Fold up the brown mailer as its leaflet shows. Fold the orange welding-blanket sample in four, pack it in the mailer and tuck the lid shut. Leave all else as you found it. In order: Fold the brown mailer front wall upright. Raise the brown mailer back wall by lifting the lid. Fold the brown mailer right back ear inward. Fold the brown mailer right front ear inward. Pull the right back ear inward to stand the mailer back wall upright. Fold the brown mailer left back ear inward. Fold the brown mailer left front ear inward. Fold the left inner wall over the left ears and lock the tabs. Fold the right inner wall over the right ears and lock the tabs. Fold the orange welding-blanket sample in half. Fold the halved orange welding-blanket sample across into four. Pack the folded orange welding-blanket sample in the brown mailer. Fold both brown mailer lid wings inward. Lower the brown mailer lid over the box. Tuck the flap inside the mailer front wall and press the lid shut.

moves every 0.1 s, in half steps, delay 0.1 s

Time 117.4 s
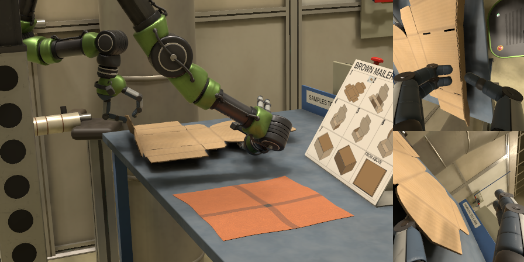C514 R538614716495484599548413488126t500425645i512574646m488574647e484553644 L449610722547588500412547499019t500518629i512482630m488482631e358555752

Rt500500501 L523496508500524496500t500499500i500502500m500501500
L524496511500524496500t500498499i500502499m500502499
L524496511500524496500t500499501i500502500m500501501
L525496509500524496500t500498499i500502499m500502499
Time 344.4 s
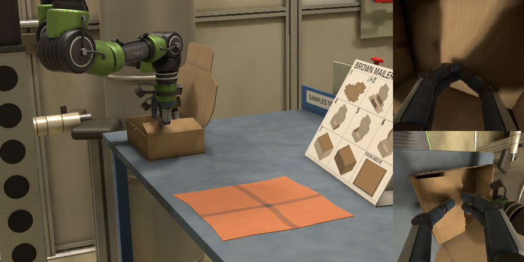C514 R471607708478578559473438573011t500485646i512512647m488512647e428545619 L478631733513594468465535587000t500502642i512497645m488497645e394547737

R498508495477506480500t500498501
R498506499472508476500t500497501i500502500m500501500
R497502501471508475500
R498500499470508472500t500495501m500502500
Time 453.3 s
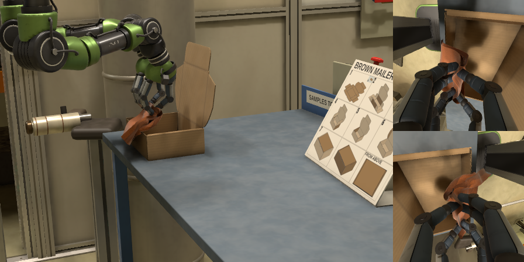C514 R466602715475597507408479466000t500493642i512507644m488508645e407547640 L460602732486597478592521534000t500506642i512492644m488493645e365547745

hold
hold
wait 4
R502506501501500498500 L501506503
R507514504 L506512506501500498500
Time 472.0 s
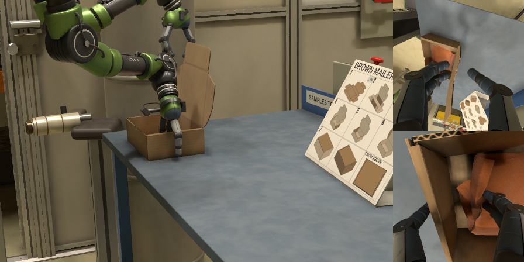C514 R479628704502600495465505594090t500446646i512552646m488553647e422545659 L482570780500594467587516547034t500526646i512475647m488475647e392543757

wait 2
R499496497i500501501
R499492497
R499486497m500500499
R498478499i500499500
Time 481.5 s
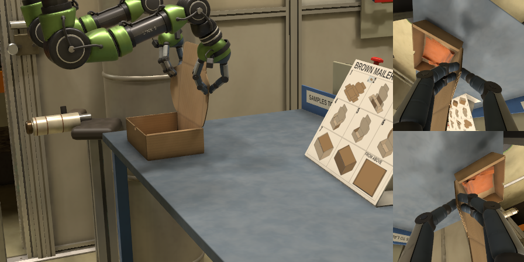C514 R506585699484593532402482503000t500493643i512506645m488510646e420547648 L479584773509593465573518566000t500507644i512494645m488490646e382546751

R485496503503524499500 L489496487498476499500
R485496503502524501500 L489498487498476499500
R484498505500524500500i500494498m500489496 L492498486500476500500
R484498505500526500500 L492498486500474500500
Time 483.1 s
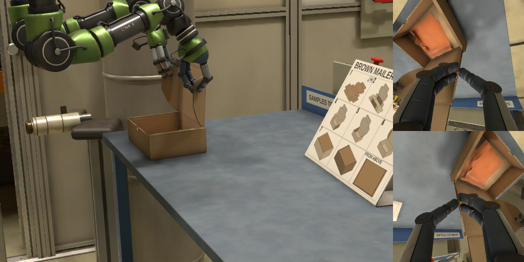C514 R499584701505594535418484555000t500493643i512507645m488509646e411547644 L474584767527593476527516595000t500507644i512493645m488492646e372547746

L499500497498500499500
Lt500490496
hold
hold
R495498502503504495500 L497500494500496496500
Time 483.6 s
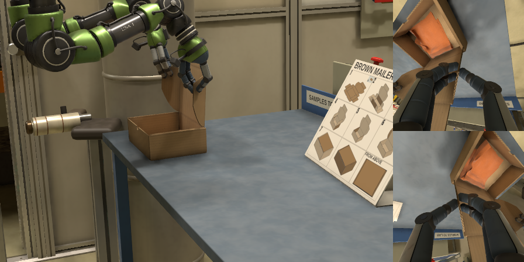C514 R499584701505594535418484555000t500493643i512507645m488509646e411547644 L474584767527593476526517595000t500508644i512493645m488492646e372547746

R492498502505508491500 L496498491502490492500
R488500505504514493500 L495498488502484492500
R487500507504518497500 L496498486501482494500
R488500509503520499500 L496500486499480497500
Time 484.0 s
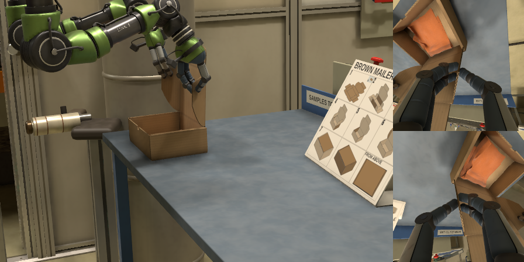C514 R498584701510593536421486560000t500493643i512507645m488508646e409547643 L474584766532592479520515597000t500508644i512493645m488492646e369547745

R491500509502520501500t500510496i500492496m500491495 L496500486498478499500
R490500510502520501500 L498500487498478499500
R490498510502522501500 L498500487496478498500
R488498509503522499500 L497500485496478498500
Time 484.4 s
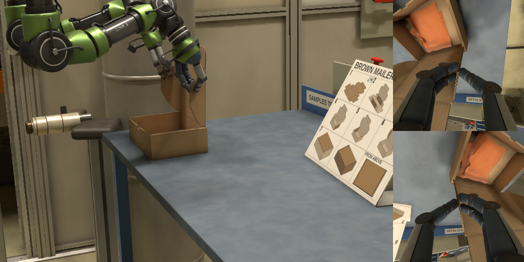C514 R496584702515592535429485569000t500492644i512507645m488508645e409547643 L473584764535592483508515599000t500508644i512493645m488492646e369547745

R488498509503522499500 L494500485496478498500
R489500508504522500500 L496500486498478499500
R488500509504522500500 L496500486498478499500
R490500510504522500500 L499500486497478496500
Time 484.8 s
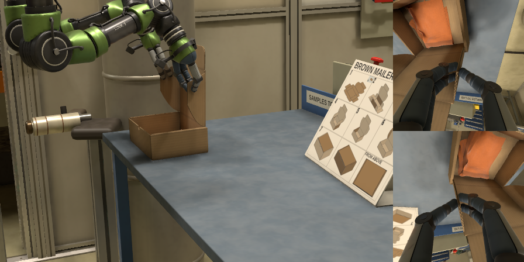C514 R495584703520592535440484578000t500492644i512507645m488508645e409547643 L473584762538592487494517598000t500508644i512493645m488493646e368547745

R490500510503522499500 L499500486497480496500
R490500510503520499500 L499500486497480496500
R488500509504520497500 L497500485497480496500i500508497
R488500509504520497500 L497502485498480495500
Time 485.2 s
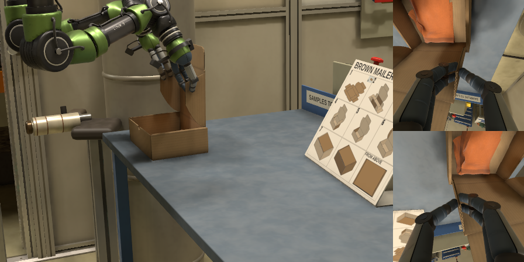C514 R494584705525591533450483585000t500492644i512507645m488508645e409547643 L473584761541591491482518597000t500508644i512493645m488493646e368547745

R488500509504520497500 L497502485498480495500
R490500510505520496500 L497502485498480495500
R489500512505518496500 L497502485498482495500
R490502510505516496500 L498502487500484496500
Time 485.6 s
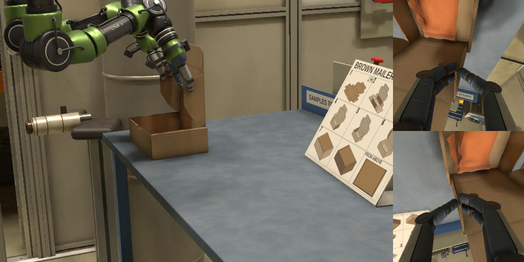C514 R492584706531590532461482590000t500492644i512507645m488508645e409547643 L473584758545589496471519594000t500508644i512492645m488493646e368547745

R492502507504510497500 L498502487500488496500
R494500506503506499500
hold
R496498503
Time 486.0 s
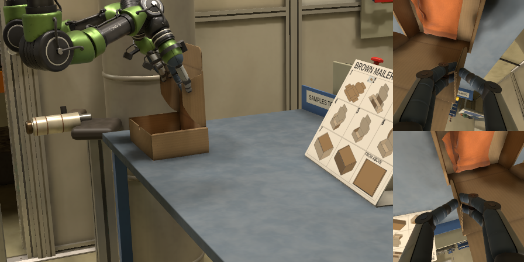C514 R491585707534589531467480592000t500492644i512507645m488508645e409547643 L473585757547588499464520591000t500508644i512492645m488493646e368547745

L499500497i500509495
Rm500493496
hold
R494500499502496496500 L496502495500500496500
R490504497504496493500 L490504492502498492500
R484506496505496487500 L484508491504498489500
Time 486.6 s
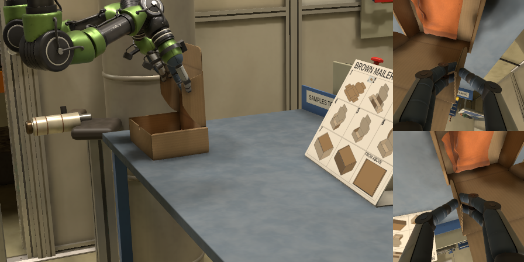C514 R491585707534589531467480592000t500492644i512507645m488508645e409547643 L473585757547588499464520591000t500508644i512492645m488493646e367547745

R480508496506498485500 L479508488506498485500
R478510495507498483500 L477510487507500483500
R477510492507498483500 L477512487505502482500
R479512493507498483500 L478512490505502482500
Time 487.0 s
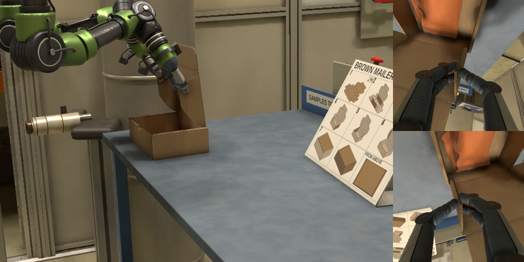C514 R489586706541585535464480591000t500492644i512508645m488508645e405547638 L470586756554584503464520591000t500508644i512492645m488493646e360547745

R480512496507498483500 L480514491504502484500
R481512494509500484500 L481514489506500485500
R481512494509500484500 L481514489506500485500
R481512494506500485500 L481514489506502485500
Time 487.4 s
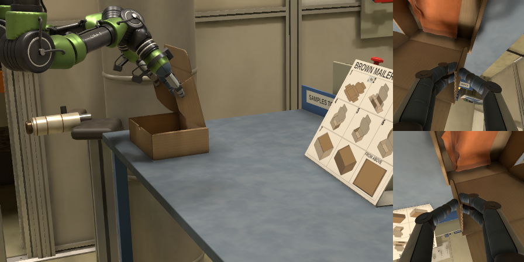C514 R486588705549579538461480590000t500492644i512508645m488508645e400546631 L467588755562578505467520592000t500508644i512492645m488493646e352546746

R481512494506498485500 L481514489504502484500
R482514495506498485500 L481516489504502484500
R482514495506500485500i500490496m500494498 L480518491506500485500
R482516495505500487500 L480518491505500487500
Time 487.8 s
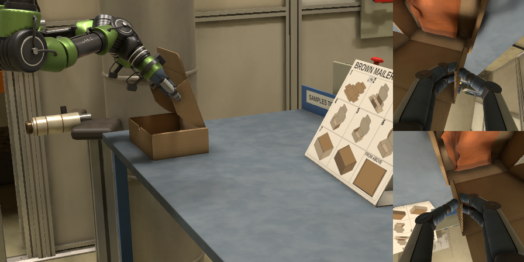C514 R483590704555573541460480589000t500492644i512508645m488507645e397545625 L464590754569572508469520593000t500508644i512492645m488493646e346545748

R482516495505500487500 L482518490505500487500
R484516496505500487500 L484520491504502489500
R484516496505500487500 L484520491506502489500
R485518494504500489500 L485520494506500489500
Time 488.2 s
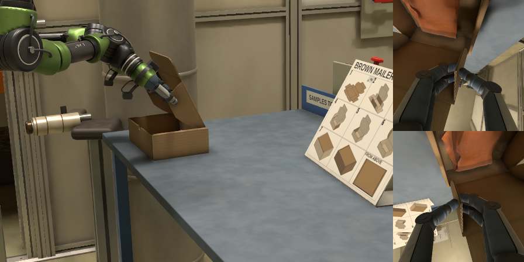C514 R480593703561566543458481589000t500492644i512508646m488508645e396543620 L461593752575566510470520593000t500508644i512492645m488493646e341544751

R487516495504500489500 L485520494504500489500
R489514496503500490500 L488518493503500490500
R490512497 L491514495
R494506499502500496500 L495510497502500496500
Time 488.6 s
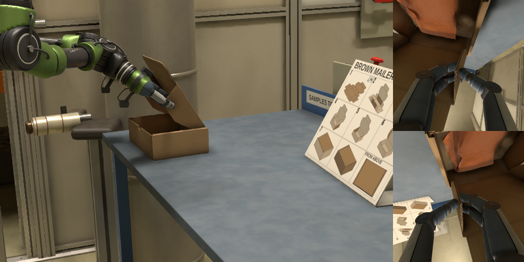C514 R478596702566561544457482589000t500492644i512508646m488508645e397542617 L459595752579560512471519594000t500508644i512492645m488493646e339543753

Ri500489494
hold
R499500502
hold
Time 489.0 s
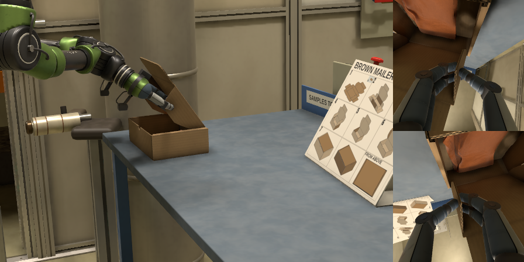C514 R478597702567559545457482588000t500492644i512508646m488508645e397542616 L458596752580558513471518594000t500508644i512492645m488493646e338543753

Lt500491496i500510495
R497504501 L496506498
R496506500500498496500 L495510497501502498500
R492512498501498494500 L491514495503502495500
R490514497502500492500 L489516494504502493500
R490516497502500492500 L489518494504500493500
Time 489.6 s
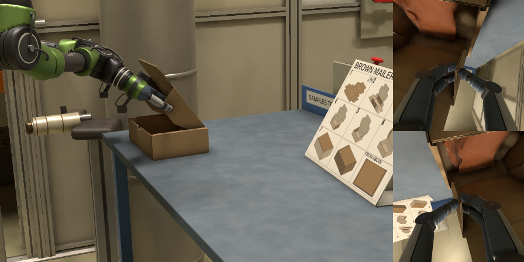C514 R477598702568558545456482588000t500492644i512508646m488507645e397542616 L458597751581557513472518594000t500508644i512492645m488493646e338543754

R490518497502500492500 L489518494504500493500
R490518497502498492500 L489520496504500493500
R490518497502498492500 L489520496504502493500
R492518498500500491500 L490520497504502493500
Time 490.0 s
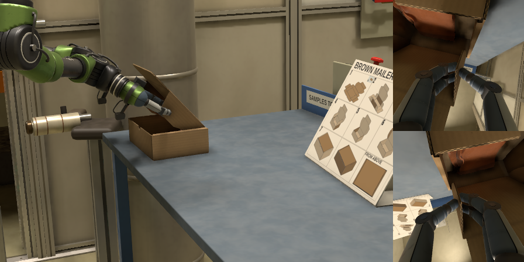C514 R475601701571553546455483588000t500492644i512508646m488507645e398542614 L456600751584552515473517595000t500508644i512492645m488493645e337542756

R492518498501500489500 L490520497504500493500
R492518498501500489500 L491522495505500491500
R493520496503500490500 L493522496507500492500
R495520497502500492500 L492522498507500492500
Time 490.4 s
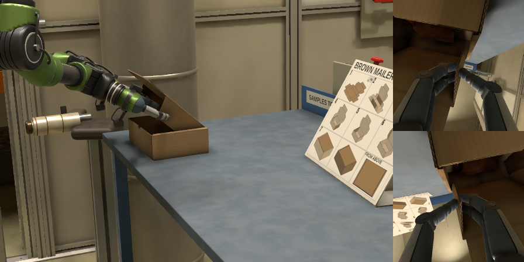C514 R474603700574548547454485588000t500492644i512508646m488507645e400542614 L455603750586548516474516595000t500508644i512492645m488493645e338542757

R494518499502500492500 L492522498504500493500
R494518499501500489500 L494522499504500493500m500508496
R494518499501500489500 L495520497504502493500
R496516500 L496518498504500493500
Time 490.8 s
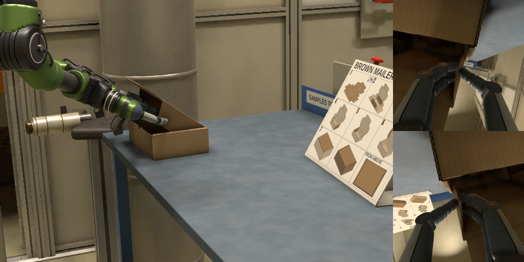C514 R473607700577543547454486588000t500492644i512508646m488507645e401542614 L453606750589542518474514596000t500508644i512492645m488493645e339542758

R498512499500500496500i500488494m500495498 L496514498503500495500
L498510499
hold
hold
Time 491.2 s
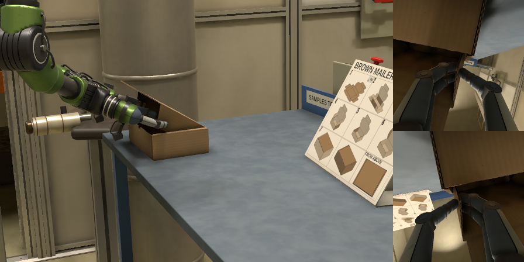C514 R473609699579540548453488588000t500493644i512508646m488507645e403543615 L453608750591538519475513596000t500508644i512492645m488493645e340543758

hold
R500500500498498499500 L499502502501502503500
R499500497 L498502504503502504500t500492497m500507497
R500500496496496498500 L497502505505504503500t500494498m500506498
R501500494494496499500 L497504505505504503500t500496499i500506497m500505499
Lt500498499i500502499m500502499
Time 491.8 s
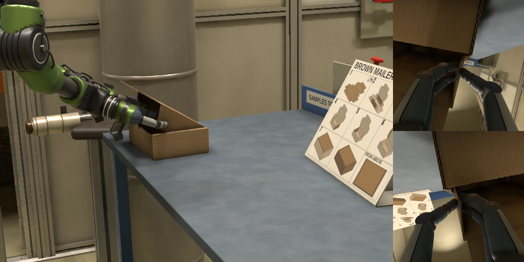C514 R473609699578539548452489587000t500493644i512508646m488508645e402543615 L452608750590539518476511596000t500508644i512493645m488493645e340543758

R502500496496498500500 L500502504503502504500t500500499i500499500m500500499
Lt500502499i500497500m500498499
Lt500503500i500496500m500497500
hold
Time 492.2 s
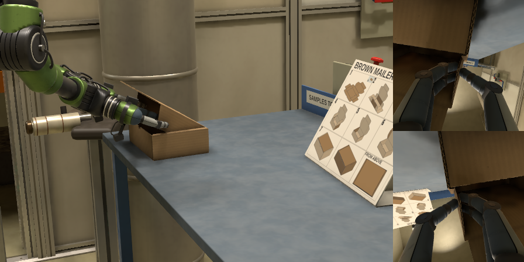C514 R473609698578540548451492587000t500493644i512508646m488508645e402542615 L452608751590539518477509597001t500510644i512492645m488491645e339543758

Li500499500
Lt500503501i500498501m500498501
Li500498501m500497501
Lt500503501i500497501m500497501
Li500498501
Li500498501
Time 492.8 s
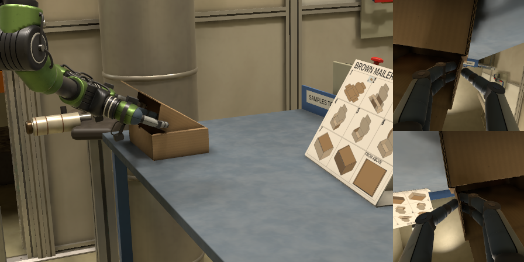C514 R474609698578540548451492587000t500493644i512507645m488508645e402542615 L452609751590540518477509597010t500514645i512487646m488487646e339543758

L496498498t500502500m500498500
L486494497i500499500
L471488495t500502500i500498500m500497500
L451478494
L438472496502504501500t500503500i500496500m500497500
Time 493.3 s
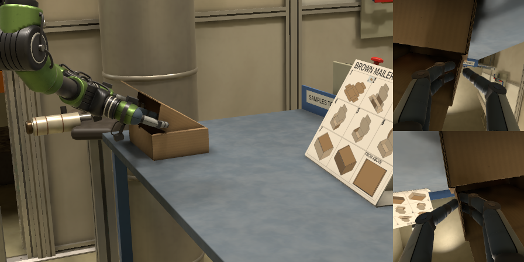C514 R474609698578540548451492587000t500493644i512507645m488508645e402542615 L450608751590540518477509597014t500516645i512485646m488485646e338542760

L435468510506510506500i500497500
L439466528509516512500t500504500i500496500m500496500
L445464545511520517500
L451464551512524520500t500504500i500496500m500496500
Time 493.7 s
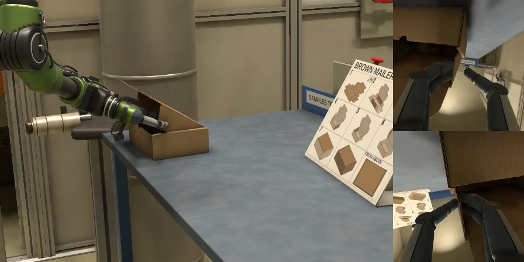C514 R474609698578540548451492587000t500493644i512507645m488508645e402542615 L440603752589542514482505598020t500519645i512482646m488482646e330537768

L462460545513526521500i500496500m500497500
L473456533513528521500t500504500i500496500m500496500
L488452518515528522500t500504500i500496500m500495500
L500450509515528522500t500504500i500496500
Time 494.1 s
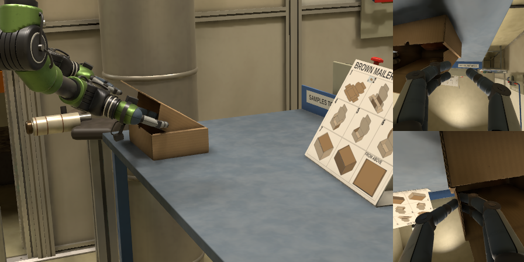C514 R473609698578540548451492587000t500493644i512507645m488508645e402542615 L432596759585553505497497600028t500523645i512477646m488478646e312529760

L507448504514530524500t500505500i500495500m500495500
L510448503514530524500i500496500
Ri500487494m500494498 L510448503516530525500t500506500i500494500m500494500
L510448503517530523500t500504500i500496500m500496500
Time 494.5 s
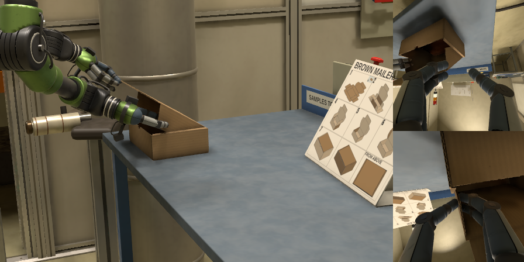C514 R473609698578540548451492587000t500493644i512507645m488509645e402542615 L433588760576565496515489598039t500529646i512473647m488473646e306526743

L510448503517530523500t500506500i500494500m500494500
L512450502514530524500t500504500i500496500m500496500
L517458494516530525500t500506500i500494500m500494500
L526466482516532525500t500504500i500496500m500496500
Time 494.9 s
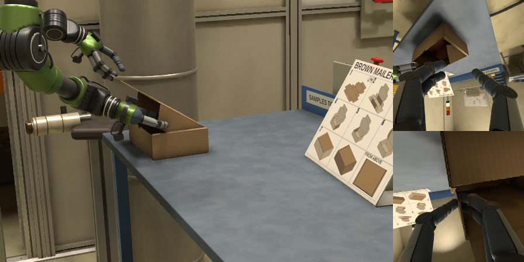C514 R473609698578540548451492587000t500493644i512507646m488509645e402542615 L434580761566574491531484593049t500534646i512468647m488468646e308527734

L533476470516532525500t500506500i500493500m500494500
L538480464515532527500t500504500i500496500
L543482460515530527500t500506500i500493500m500493500
L544484458515530527500t500503500i500496500m500496500
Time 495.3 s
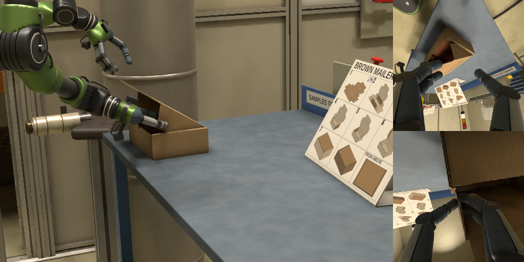C514 R473609698578540548451492587000t500493644i512507646m488509645e402542615 L439574757550585487553481583062t500540646i512461647m488461646e316533739

L544486458514530524500t500506500i500494500m500493500
L542486457514530524500t500504500m500496500
L541484459514530524500t500507500i500494500m500493500
L542484457516530525500t500504500i500496500m500497500
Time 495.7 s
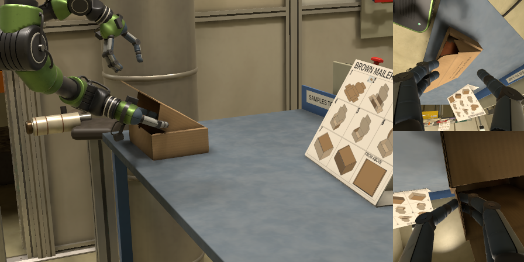C514 R473609698578540548451492587000t500493644i512507646m488509645e402542615 L446571749534593488570484570073t500546646i512455647m488455646e330541745

R500500500 L544488458514528524500t500506500i500494500m500494500
L544494453513528523500i500496500m500496500
L547502448511524522500t500505500i500495500m500494500
L550510443510522519500i500496500
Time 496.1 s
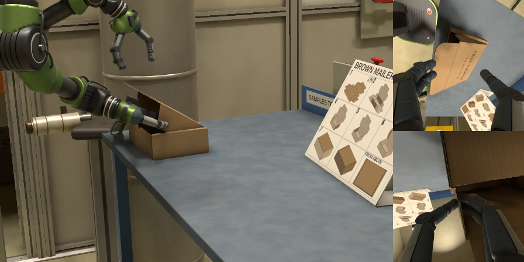C514 R473609698578540548451492587000t500493644i512507646m488509645e402542615 L453570742518598492583489555085t500552646i512450647m488450646e348546747

L551518441511520517500t500504500i500495500m500496500
L551522441510520515500t500504500i500496500m500496500
L547526444508518514500t500504500i500496500
L540530451507516513500
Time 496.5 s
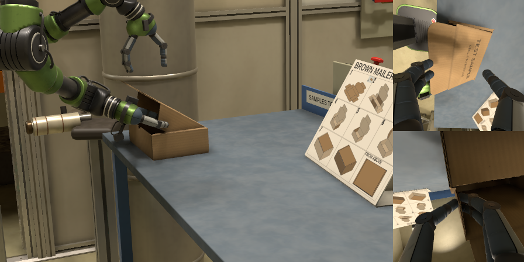C514 R473609698578540548451492587000t500493644i512507646m488509645e402542614 L462572732506600497590496543094t500556646i512445647m488445647e364547745

L527532467
L513530484m500499500
L502522496
hold
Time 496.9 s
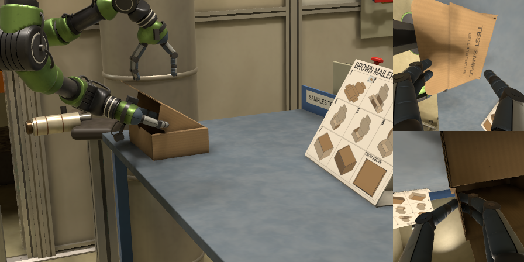C514 R474609698578540548451491587000t500493644i512507646m488509645e402542614 L468578725500600500593500537098t500558646i512443647m488443647e372547743

L497502501500500500500
hold
hold
L496504500
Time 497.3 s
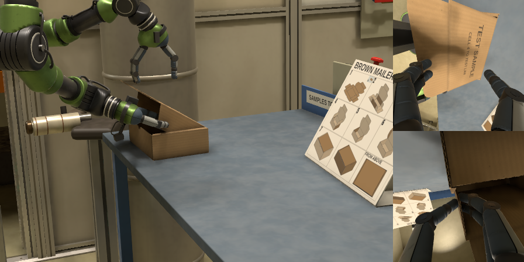C514 R474609698578540548451492587000t500493644i512507646m488509645e402542615 L468579725500600500593500537098t500558646i512443647m488443647e372547743

Rt500509496i500487492m500495498 L492508498500498500500
L489512496
L487514495
L487516495
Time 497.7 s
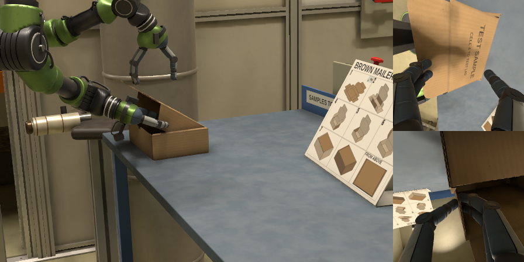C514 R474609698578540548451492587000t500493644i512507645m488509645e402542614 L467580725500600500593500537098t500558646i512443647m488443647e371547743

L487516495
L489514496
L489512499
L492510498
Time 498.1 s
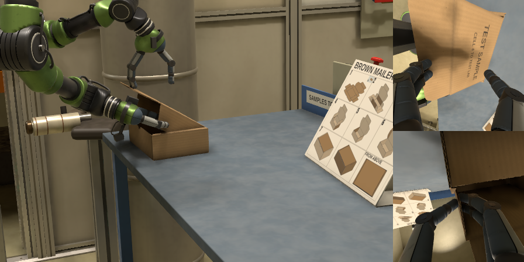C514 R474609698578540548451492587000t500493644i512507645m488509645e402542615 L465583724500600500593500537098t500558646i512443647m488443647e369547744

Rt500507497i500488494m500496499
Rt500505498i500490495m500498500 L496504500
Rt500503499i500493497m500499500 L496502500
Rt500501500i500498499m500499500
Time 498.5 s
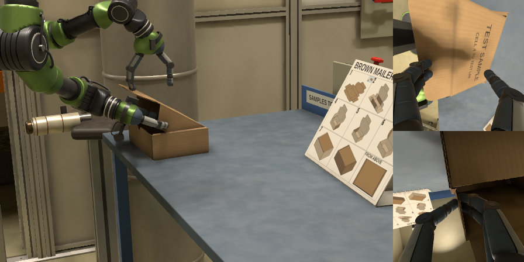C514 R474609698578540548451492587000t500493644i512507645m488509645e402542615 L464584724500600500593500537098t500558646i512443647m488443647e368547744

Rt500499500i500501500m500500499
Rt500499500i500501500m500501500
hold
Li500499499
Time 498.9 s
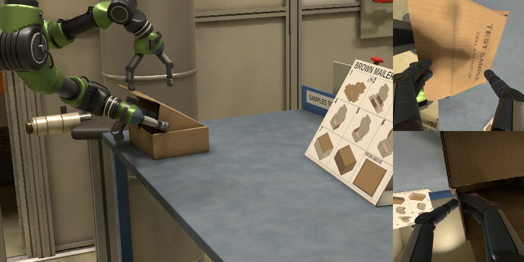C514 R474609698578540548451492587001t500491644i512509646m488510646e402542615 L464584724500600500593501538098t500558646i512443647m488443647e368547744

Rt500498499i500502499m500502499
Rt500497499
Rt500497500m500502500
Rt500497501i500502501m500501501 Li500500501
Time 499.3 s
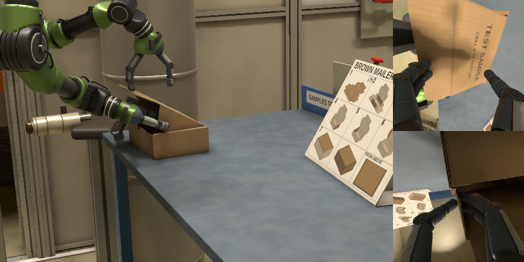C514 R474609698578541548451492587005t500489643i512511645m488512645e402542615 L464584724500600500593500538099t500558646i512442646m488443647e368547744

Rt500497501i500503501m500501501
Rt500497501m500501501
Rt500497501i500502501m500501501 Li500501500
hold
Ri500501501m500501500
hold
R496498498t500499500i500501500m500501500
R484492491
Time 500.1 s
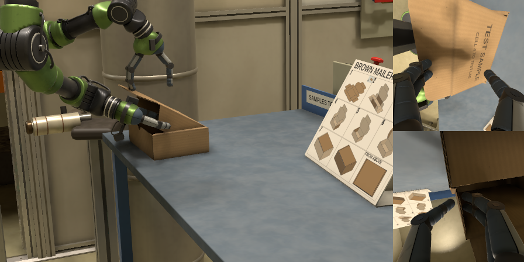C514 R474609698578541548451492587013t500485645i512514647m488514646e402542615 L464584724500600500593500538098t500558646i512443647m488443647e368547744

R471486482t500498500i500502500m500502500
R455476470
R450468459501500503500
R460464444499500511500
